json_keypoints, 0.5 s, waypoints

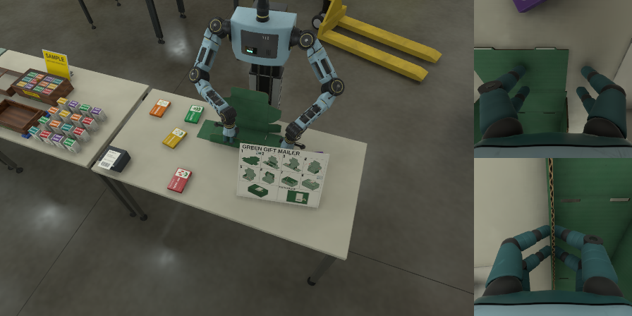R 468 -68 851, 0 0 -100, -100 4 0, 0, tips 19 -9 126, 19 4 126, -19 5 125, -19 -9 127. L 457 238 821, -1 -16 -99, 100 -4 0, 81, tips 19 49 131, 19 -48 131, -19 -47 131, -19 48 131. Base. Camera 1423 316 2190, -52 -20 -83, -29 96 -4
{"right": {"points": [467.8, -68.6, 971.3, 478.3, -68.5, 851.3, 458.3, -67.8, 851.2], "thumb": [18.6, -8.9, 126.4], "index": [18.6, 4.3, 125.5], "middle": [-18.6, 4.6, 125.4], "ring": [-18.6, -8.5, 126.9]}, "left": {"points": [458.7, 257.3, 939.2, 507.8, 235.9, 820.5, 406.8, 240.2, 821.0], "thumb": [18.9, 49.0, 131.1], "index": [18.6, -48.2, 131.1], "middle": [-18.6, -47.5, 131.2], "ring": [-18.6, 48.0, 131.0]}, "base": [0.0, 0.0, 0.000]}

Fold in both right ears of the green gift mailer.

{"right": {"points": [467.5, -68.0, 965.8, 477.0, -67.9, 845.8, 457.0, -67.2, 845.9], "thumb": [18.5, 2.6, 120.8], "index": [18.6, -14.3, 113.7], "middle": [-18.6, -13.0, 113.8], "ring": [-18.6, 14.0, 113.1]}, "left": {"points": [421.5, 205.6, 938.6, 473.2, 177.9, 821.5, 368.2, 181.5, 821.5], "thumb": [18.9, 50.7, 130.8], "index": [18.6, -51.2, 130.6], "middle": [-18.6, -50.1, 130.5], "ring": [-18.6, 51.0, 130.5]}, "base": [0.1, 0.0, 0.000]}
